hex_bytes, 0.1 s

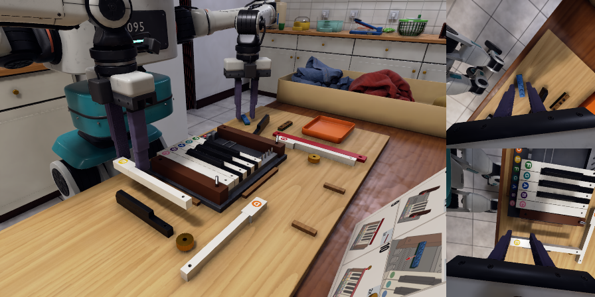R -172 262 457, 0 100 0, 78 1 -63, 49. L 68 303 809, 0 100 0, 99 0 16, 32. Base. Camera 1145, 0 46 89, 100 0 0

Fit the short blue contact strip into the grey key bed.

800800800800800800AA87FE80081B7FE7F57FFBFF800800800
